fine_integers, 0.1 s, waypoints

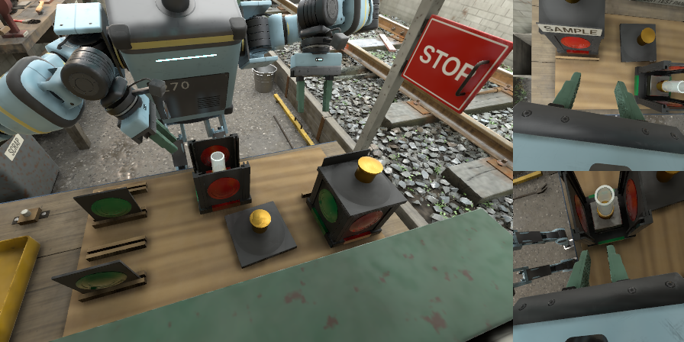R 403 -93 197, 2 47 -88, 100 -5 0, 27. L 449 265 261, 49 -11 -87, -22 -98 0, 55. Base. Camera 883 -55 578, -63 25 -73, 34 94 3
40308,-9338,19669,-20012,-18953,-4983,2710,44902,26511,26098,29597,-3293,7907,5464,0,0,0

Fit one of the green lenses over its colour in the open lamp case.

43071,-19264,19977,-19866,-19085,-5228,2615,44884,26577,26086,29573,-3452,7883,5534,30,49,8
